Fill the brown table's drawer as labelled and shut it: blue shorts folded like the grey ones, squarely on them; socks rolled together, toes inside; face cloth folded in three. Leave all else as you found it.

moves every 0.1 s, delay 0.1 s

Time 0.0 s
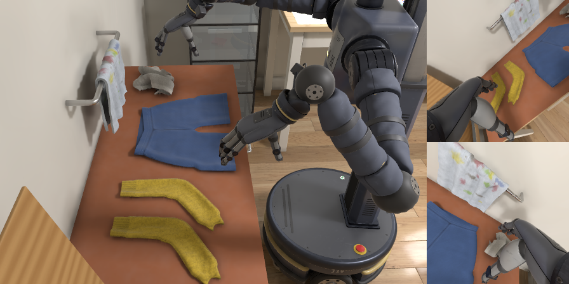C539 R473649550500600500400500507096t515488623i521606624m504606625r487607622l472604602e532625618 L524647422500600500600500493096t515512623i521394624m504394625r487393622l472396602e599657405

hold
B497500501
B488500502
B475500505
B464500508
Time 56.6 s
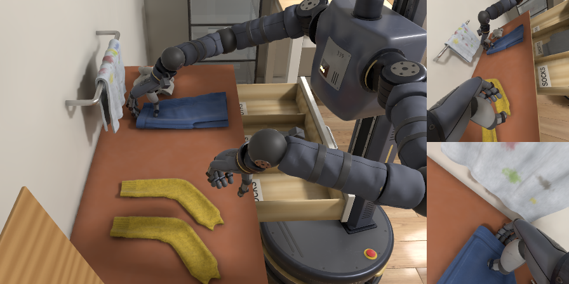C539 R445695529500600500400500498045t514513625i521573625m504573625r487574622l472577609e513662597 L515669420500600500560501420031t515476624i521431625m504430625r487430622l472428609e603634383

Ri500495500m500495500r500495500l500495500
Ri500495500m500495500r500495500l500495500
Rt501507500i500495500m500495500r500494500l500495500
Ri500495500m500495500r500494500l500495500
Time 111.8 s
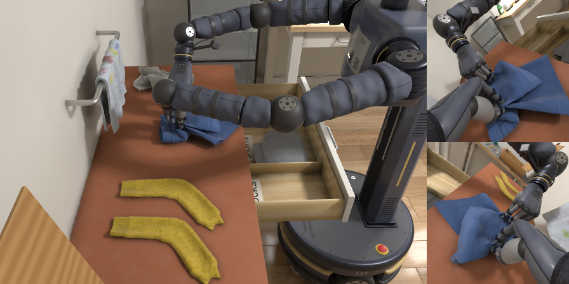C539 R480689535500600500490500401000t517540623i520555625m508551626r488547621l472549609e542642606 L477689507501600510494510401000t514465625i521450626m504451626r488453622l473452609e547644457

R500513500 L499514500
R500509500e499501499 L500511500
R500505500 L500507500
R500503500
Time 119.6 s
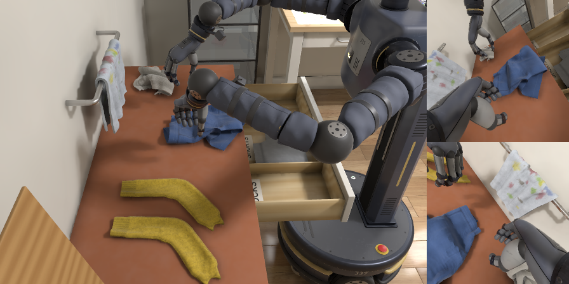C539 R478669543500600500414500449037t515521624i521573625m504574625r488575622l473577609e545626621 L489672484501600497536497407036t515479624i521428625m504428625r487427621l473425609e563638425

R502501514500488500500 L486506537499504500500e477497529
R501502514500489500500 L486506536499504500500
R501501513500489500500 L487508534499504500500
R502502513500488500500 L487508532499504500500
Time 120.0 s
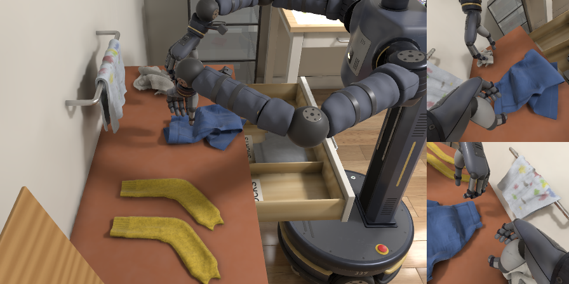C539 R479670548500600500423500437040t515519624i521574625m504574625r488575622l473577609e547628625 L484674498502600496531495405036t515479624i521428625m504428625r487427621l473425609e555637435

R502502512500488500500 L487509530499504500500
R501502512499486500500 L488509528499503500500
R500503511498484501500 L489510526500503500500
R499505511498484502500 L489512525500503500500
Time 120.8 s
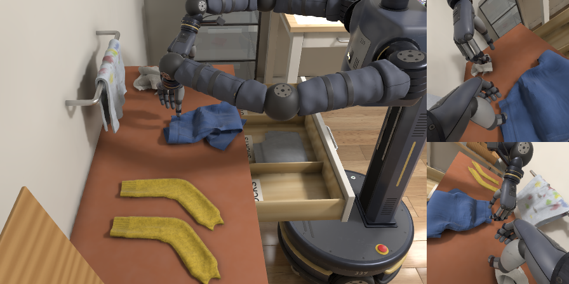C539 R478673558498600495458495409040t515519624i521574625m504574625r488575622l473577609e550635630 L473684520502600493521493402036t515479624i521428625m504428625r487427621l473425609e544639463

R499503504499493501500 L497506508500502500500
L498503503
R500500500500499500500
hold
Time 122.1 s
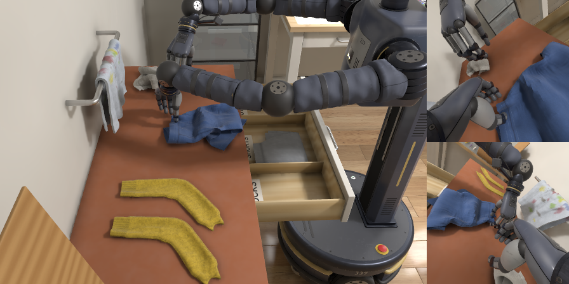C539 R478674559498600493467493406040t515519624i521574625m504574625r488575622l473577609e549637629 L471692523501600493519493402036t515479624i521428625m504428625r487427621l473425609e544642471

L500507500
hold
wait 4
L500499500
hold
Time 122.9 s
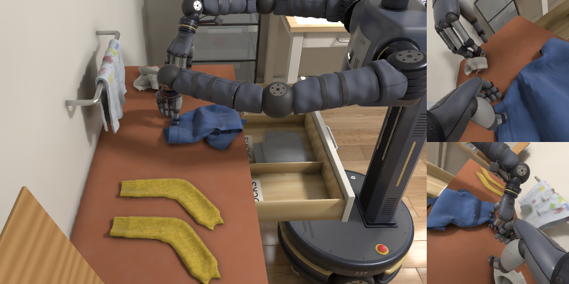C539 R478674559498600493467493406040t515519624i521574625m504574625r488575622l473577609e549637629 L471694523501600493519493402036t515479624i521428625m504428625r487427621l473425609e544643471

hold
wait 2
L500502500
L500503500
L500503500
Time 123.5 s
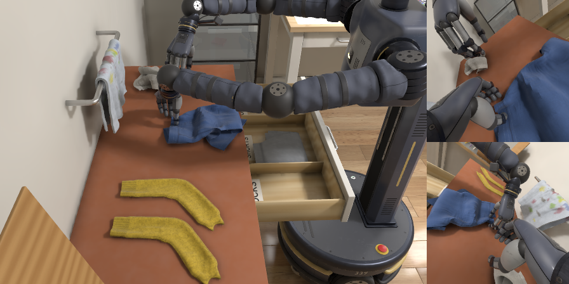C539 R478674559498600493467493406040t515519624i521574625m504574625r488575622l473577609e549637629 L471695523501600493519493402036t515479624i521428625m504428625r487427621l473425609e544643471

L500503500
L501503500
L501503499
L500504499
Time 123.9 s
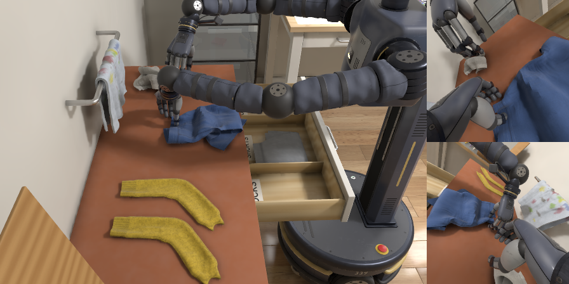C539 R478674559498600493467493406040t515519624i521574625m504574625r488575622l473577609e549637629 L471695523501600493519493402036t515479624i521428625m504428625r487427621l473425609e544644471

hold
hold
Lt500495500i500504500m500504500r500504500l500503500
Lt500494500m500505500r500505500l500504500
Li500505500r500505500
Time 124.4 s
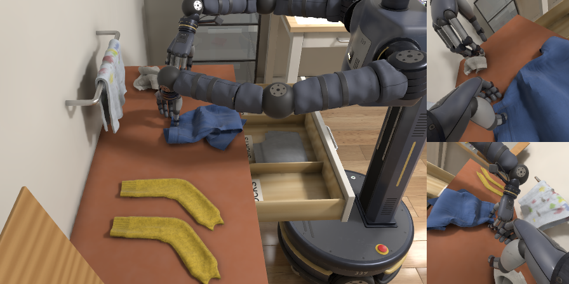C539 R478674559498600493467493406040t515519624i521574625m504574625r488575622l473577609e549637629 L471695523501600493519493402036t515479624i521428625m504428625r487428621l473426609e544644472

Lt500495500i500505500m500505500r500505500l500504500
Lt501495500i500505500m500505500r500505500l500505500
Lt501494500i500505500r500505500l500505500
Lt500493500i500505500m500505500r500505500l500505500
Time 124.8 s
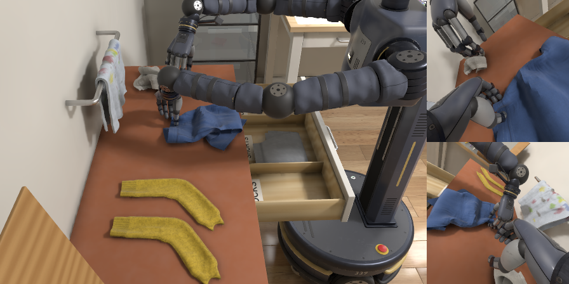C539 R478674559498600493467493406040t515519624i521574625m504574625r488575622l473577609e549637629 L471696523501600493519493402026t515476625i521434625m504435625r487435621l473431610e544644471

Lt500498499i500505500m500505500r500505500l500506500
Li500505500m500505500r500505500l500506500
Li500505500m500505500r500505500l500506500
L500503500i500505500m500505500r500505500l500506500
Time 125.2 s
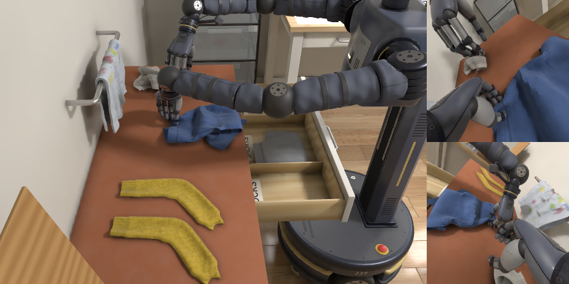C539 R478674559498600493467493406040t515519624i521574625m504574625r488575622l473577609e549637629 L471696523501600492519492402019t514474625i521440625m504440625r487441622l472438610e544644471

Li500506500m500505500r500505500l500506500
Li500506500m500505500r500505500l500506500
L500504500i500506499m500506499r500505500l500506500
Li500507499m500506500r500505500l500506500
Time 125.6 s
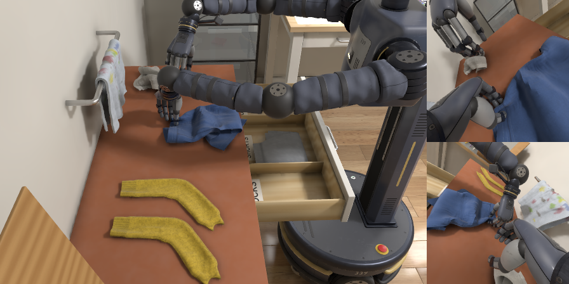C539 R478674559498600493467493406040t515519624i521574625m504574625r488575622l473577609e549637629 L471696523501600492519492402014t515475624i521446626m504446626r487448622l472446610e544644472

Li500506498m500506499r500505500
Lt501495500i500502500m500500499
Lt502479495i499508496m500503497
Lt504464488i498515493m501507496
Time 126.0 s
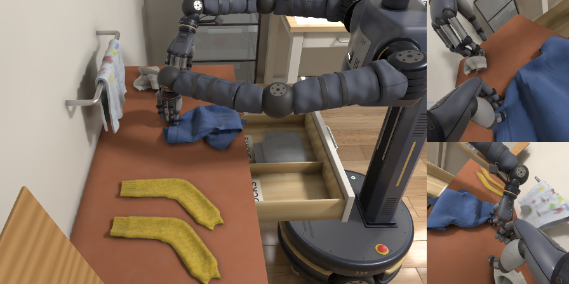C539 R478674559498600493467493406040t515519624i521574625m504574625r488575622l473577609e549637629 L471696523501600492519492402009t515475624i521450625m504451625r487453622l472451610e544644472

Lt506457480i497521489m501510495
Lm501510495
Lt505462481i497522489m500511495
L500504500
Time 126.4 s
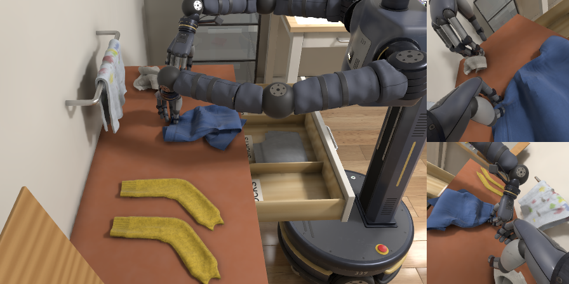C539 R478674559498600493467493406040t515519624i521574625m504574625r488575622l473577609e549637629 L471696523501600492519492402000t515466623i521452625m506452624r487453622l472451610e544644472

Lt506461480i496523487m503511495
L500504499t506459479
hold
hold
Lm503511494
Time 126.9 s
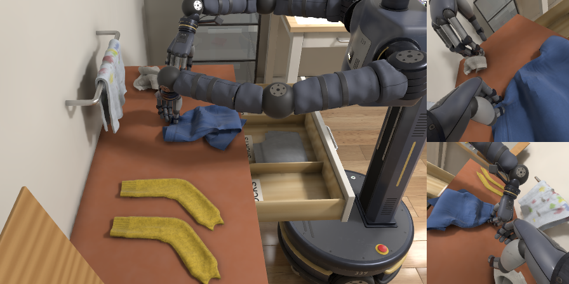C539 R478674559498600493467493406040t515519624i521574625m504574625r488575622l473577609e549637629 L471696523501600493519493402000t515465624i522452625m502453625r487453622l472451610e544644472

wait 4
Lm502512493
hold
hold
hold
L501500499
L501495498501499500500
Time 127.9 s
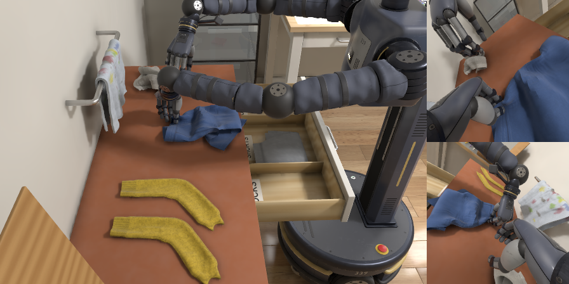C539 R478674559498600493467493406040t515519624i521574625m504574625r488575622l473577609e549637629 L471696523501600493519493402000t515465624i522452625m504453625r487453622l472451610e544644471

L500486496503499500500
L500477494503499500500
L501473492503498500500
L501475490503498500500
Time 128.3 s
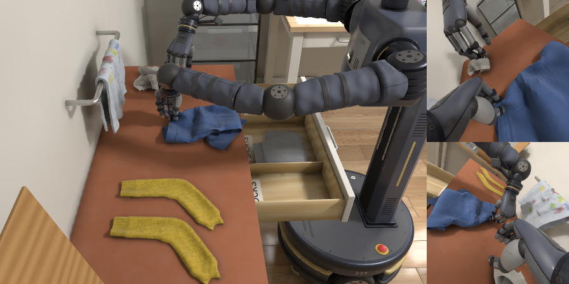C539 R478674559498600493467493406040t515519624i521574625m504574625r488575622l473577609e549637629 L471690522501600495520495402000t515465624i522451625m503453625r487453622l472451610e544642468

L501478489504499500500
L501480487504498500500
L502481485504497501500
L502482482504497501500
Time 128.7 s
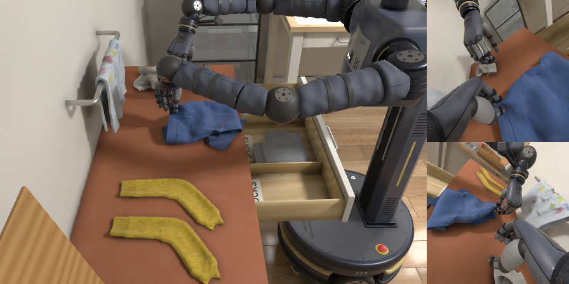C539 R478674559498600493467493406040t515519624i521574625m504574625r488575622l473577609e549637629 L472680517500600501523501403000t515465624i522451625m503453625r487453622l472451610e545640461

L502484478504497501500
L502485476504497501500e508496475
L503487474504497501500
L502488473504497501500
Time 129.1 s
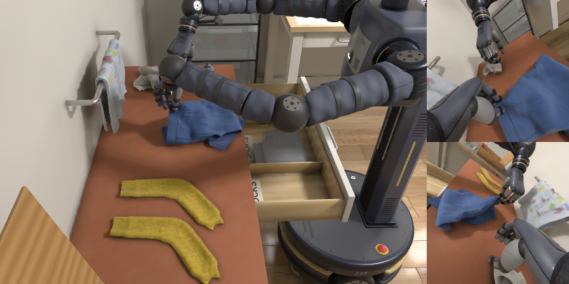C539 R478674559498600493467493406040t515519624i521574625m504574625r488575622l473577609e549637629 L473672507498600507528508404000t515465624i522451625m503453625r487453622l472451610e549639448

L502492473505497501500
L502495474505496501500
L503499474504496501500
L502500474503496501500
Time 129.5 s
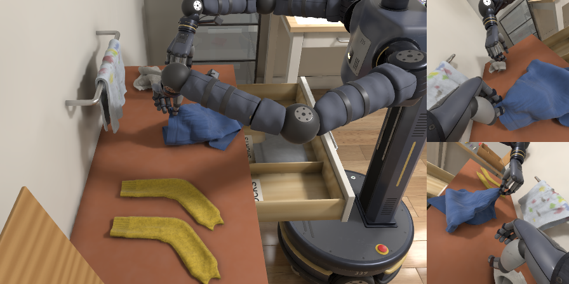C539 R478674559498600493467493406040t515519624i521574625m504574625r488575622l473577609e549637629 L474669497496599513532514406000t515465624i522451625m503453626r487453622l472451610e552640441

L502502475503497501500
L502504475504497501500
L502506474504496501500
L502507474503496501500
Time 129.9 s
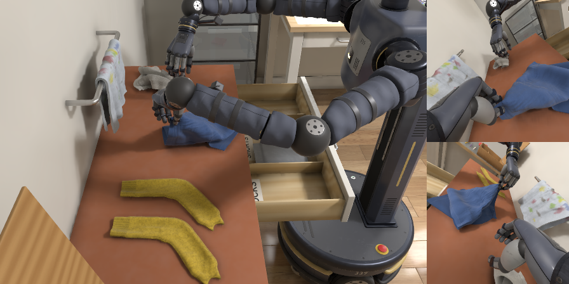C539 R478674559498600493467493406040t515519624i521574625m504574625r488575622l473577609e549637629 L475670485493598519537520409000t515465624i522451625m503453626r487453622l472451610e559644431

L502509475503496501500e512504485
L502510477503497501500
L501509482502498501500
L500506488501498501500
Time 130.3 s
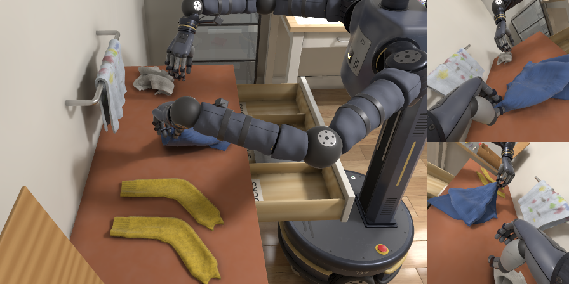C539 R478674559498600493467493406040t515519624i521574625m504574625r488575622l473577609e549637629 L475674474490597523541525412000t515465624i522451625m503453626r487453622l472451610e564646426

L500502495
hold
hold
hold
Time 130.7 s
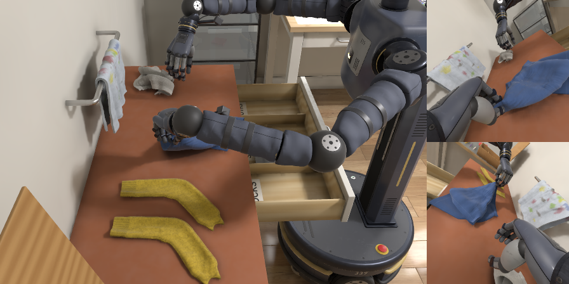C539 R478674559498600493467493406040t515519624i521574625m504574625r488575622l473577609e549637629 L475675472489597523542526413000t515465624i522451625m503453626r487453622l472451610e564647426

R498500494r500498500l500498500
R495500486t500506500i500497500m500498500e494495489 L500500500
R491500474t500502500i500498500
R487501465500501500500t500508499i500496500m500497500
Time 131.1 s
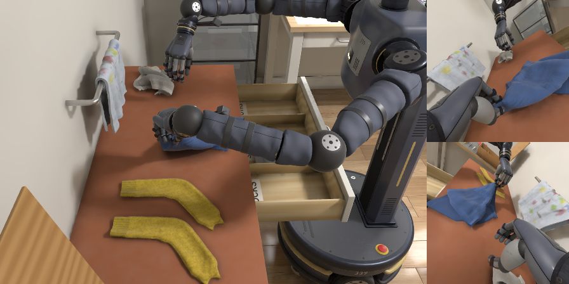C539 R476674555498600493467493406036t515522624i521573625m504573625r488573622l473575609e548637626 L475675472489597523542526413000t515465624i522451625m503453626r487453622l472451610e564647426

R486502461499501501500t500499500i500500501m500499500
R486502461499501501500i500501500
R487503463i500501500m500501500
R487504463499501501500
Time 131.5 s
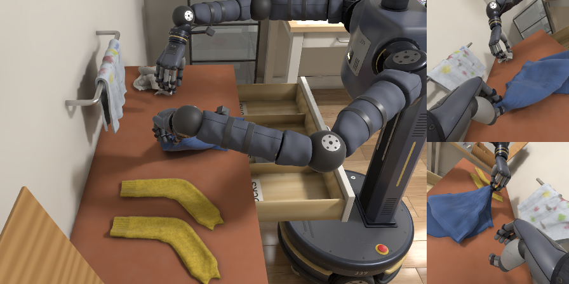C539 R470675538498600492466492406034t515523624i521572626m504572625r488573622l473575609e543636611 L475675472489597523542526413000t515465624i522451625m503453626r487453622l472451610e564647426

R488505464
R489506466499501501500
R489506468
R490508470499501501500
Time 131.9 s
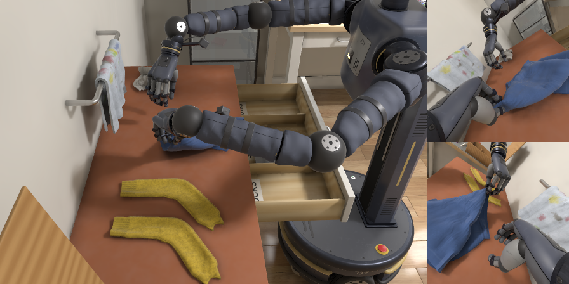C539 R465678522497600491465491407035t515522624i521572625m504572625r488573622l473575609e540636593 L475675472489597523542526413000t515465624i522451625m503453626r487453622l472451610e564647426

R493510475
R495512481
R496511487499500501500e510492454
R499507493e510492467
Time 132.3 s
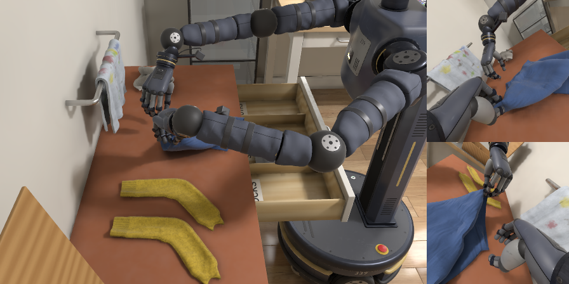C539 R463682512496599490464489407035t515522624i521572625m504572625r488573622l473575609e542634572 L475675472489597523542526413000t515465624i522451625m503453626r487453622l472451610e564647426

R500503499e504496488
Re501499498
hold
hold
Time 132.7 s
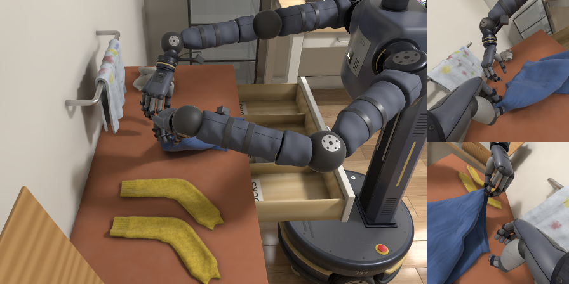C539 R463684511496599489464488407035t515522624i521572625m504572625r488573622l473575609e545633564 L475675472489597523542526413000t515465624i522451625m503453626r487453622l472451610e564647426

hold
hold
R502503499501496502500e496512520
R505508498502492504500
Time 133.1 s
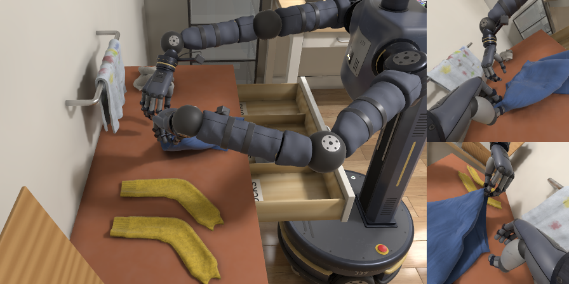C539 R462683511495599489465488407035t515522624i521572625m504572625r488573622l473575609e545633564 L475675472489597523542526413000t515465624i522451625m503453626r487453622l472451610e564647426

R508513499502490504500
R506511498501489505500
R505512499501491505500
R503513499501495503500
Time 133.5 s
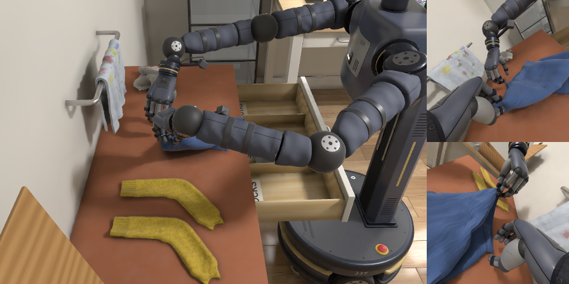C539 R465689510489599491482489402035t515522624i521572625m504572625r488573622l473575609e543639572 L475675472489597523542526413000t515465624i522451625m503453626r487453622l472451610e564648426

R500513501
R500513500e505498481
R501510500e503498484
Re501499493
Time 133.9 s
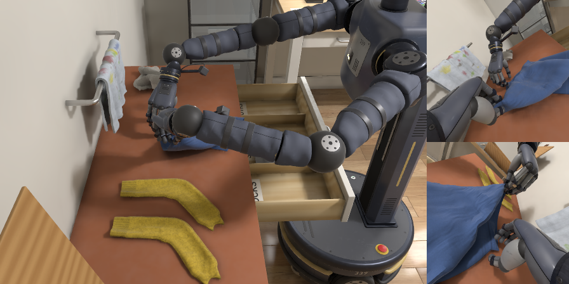C539 R465694510488599491483489402035t515522624i521572625m504572625r488573622l473575609e544640568 L475675472489597523542526413000t515465624i522451625m503453626r487453622l472451610e564647426

R500501501
hold
hold
R500500500
R500501500
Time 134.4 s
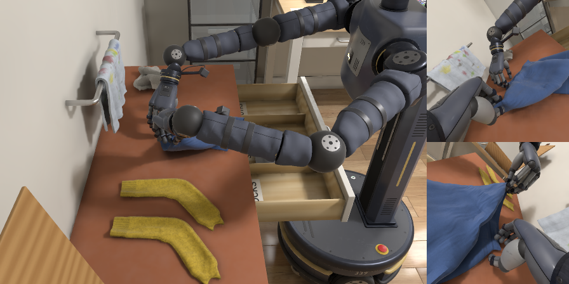C539 R465695510488599491483489402035t515522624i521572625m504572625r488573622l473575609e545640566 L475675472489597523542526413000t515465624i522451625m503453626r487453622l472451610e564647426

hold
R501501500
R501502500
hold
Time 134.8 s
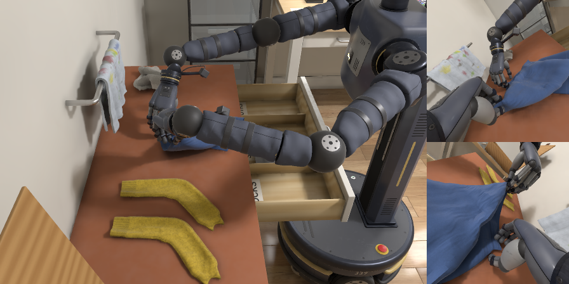C539 R465695510488599491483489402035t515522624i521572625m504572625r488573622l473575609e545640567 L475675472489597523542526413000t515465624i522451625m503453626r487453622l472451610e564647426

R500501500
R500502500t500499500
hold
hold
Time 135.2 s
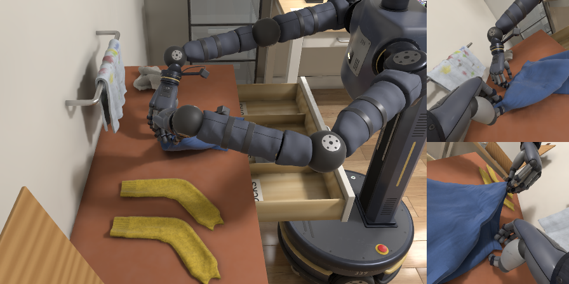C539 R465695510488599492483490402035t515522624i521572625m504572625r488573622l473575609e545640566 L475675472489597523542526413000t515465624i522451625m503453626r487453622l472451610e564647426

Rt500504501i500495500m500495500r500494500l500495500
hold
Rt500504500i500495500m500495500l500495500
Rt500506500i500495500m500495500r500494500l500495500
Rt500506500i500495500m500495500r500494500l500495500
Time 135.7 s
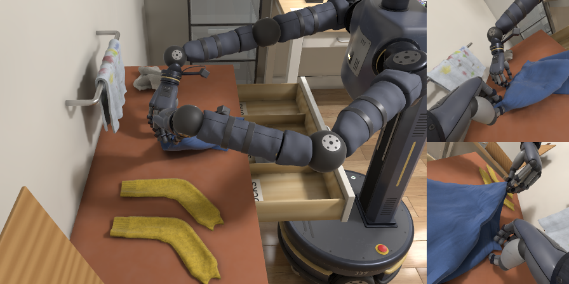C539 R465695511488599492483490402028t515525625i521567625m504567625r488567622l473570609e545640566 L475675472489597523542526413000t515465624i522451625m503453626r487453622l472451610e564647426

Rt500505500i500494500m500495500r500494500l500495500
Rt500506500i500494500m500495500r500494500l500495500
Rt500507500i500494500m500495500r500494500l500495500
Ri500494500m500495500r500494500l500495500
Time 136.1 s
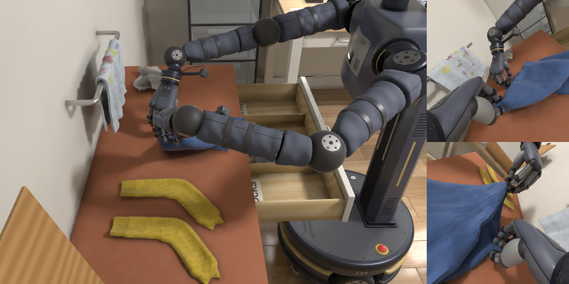C539 R465695511488599492483490402016t515530625i521561626m504561625r488560622l473563609e545640566 L475675472489597523542526413000t515465624i522451625m503453626r487453622l472451610e564647426

Rt501507500i500494500m500495500r500494500l500495500
R500503500t501507500i500493500m500495500r500494500l500495500
Rt501507499i500493499m500494500r500494500l500495500
Rt500508499i500492498m500494499r500494499l500495500
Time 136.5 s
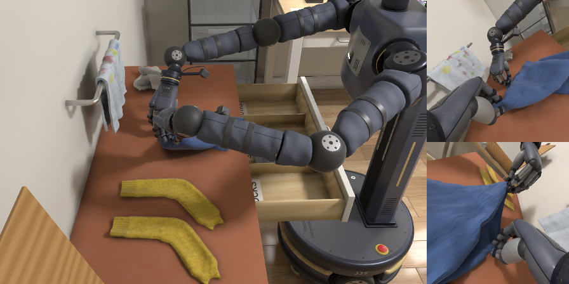C539 R465695511488599491483489402002t515537625i521554627m504554626r488552622l472557609e545640566 L476675472489597523542526413000t515465624i522451625m503453626r487453622l472451610e564647426

Rt500509499i500492498m500494500l500495500
Rm500494499l500495500
R500503500t501508499m500495500l500495500
Rt502510496i499494498m500497498r500499500
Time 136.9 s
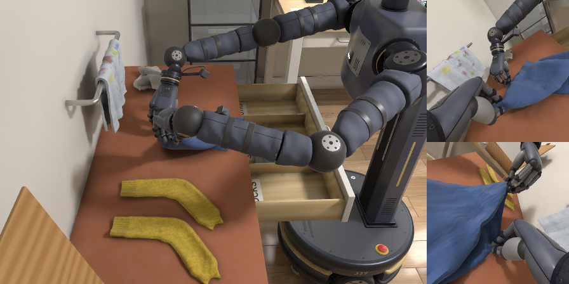C539 R465695510488599491483489402000t514541626i521549625m504549626r488548621l472551609e545640566 L475675472489597523542526413000t515465624i522451625m503453626r487453622l472451610e564647426

R501503500t504526488i498487494m501494496
Rt506539478i497479489m501489493
R500503500t508541476i497477488
Rm500488493
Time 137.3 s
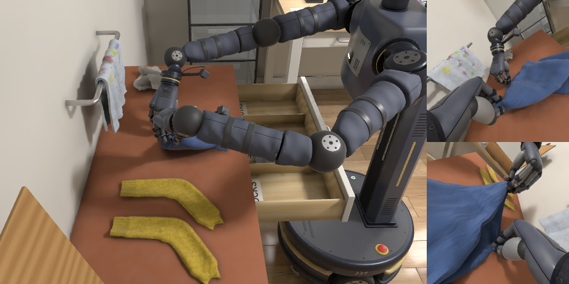C539 R465696510488599491483489402000t513546624i521549625m505549626r488547621l472549609e545640566 L475675472489597523542526413000t515465624i522451625m503453626r487453622l472451610e564647426

Rt507538477
R501504500
hold
hold
hold
hold
R501503500
hold
hold
R501504500
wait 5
R500502500501501499500t506534480i496479489m498488493r500501501l500502500e500502503
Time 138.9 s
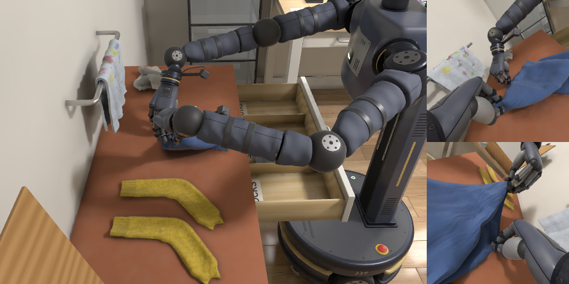C539 R465696510488599491483489402000t514548623i522549625m507550626r488547621l472549609e545640566 L475675472489597523542526413000t515465624i522451625m503453626r487453622l472451610e564647426

R500499500501502499500t503515492i498493496m498499497r499509501l498507501e498504506
R500495500501504498500t501487500i499513500m497516500r499520501l498518501e497503508 L499502499
R500493500502506497500t500478501i499523500m496525502r499523501l500524500e498500508 L499503499
R501491500502506497500t501472502i499520500m499521501r501515500 L500505499
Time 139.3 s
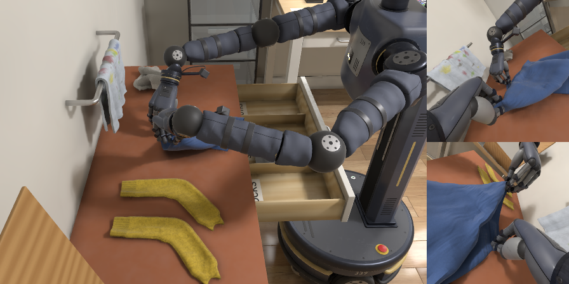C539 R465694510490599494478491403000t514545622i522555625m505557625r487559622l470560610e544641569 L475676472489597523542526413000t515465624i522451625m503453626r487453622l472451610e564647426

R501491499502506497500i499515500m499512499r501509499 L500507498
R502493499502506497500m500503498r501506499l501505499 L500508497501500500500
R503496497502505498500 L500509497
R504498495501503499500 L500513497
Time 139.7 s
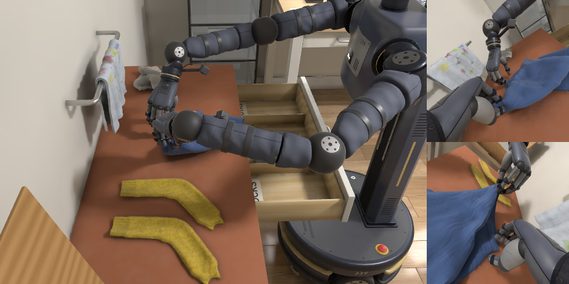C539 R466691510493600497470495405038t515521625i521574626m504574625r488572622l472575609e543641571 L475678471489597524542526413000t515465624i522451625m503453626r487453622l472451610e565649426

R506498492e498498506 L500516498
R505499493 L500514498
R504499495 L500508499
L501504499
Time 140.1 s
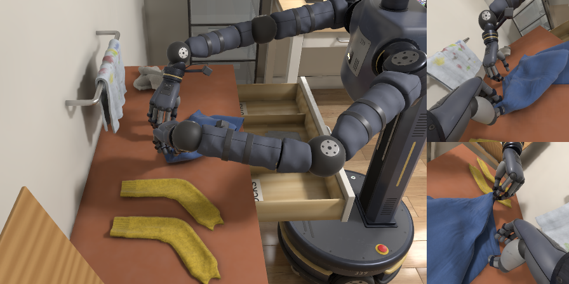C539 R468691507494600498468497405040t515520625i521575626m504574625r488575622l472576609e543641574 L475685470489596524542526413000t515465624i522451625m503453626r487453622l472451610e565651426

hold
R500500500
hold
hold
R499503500
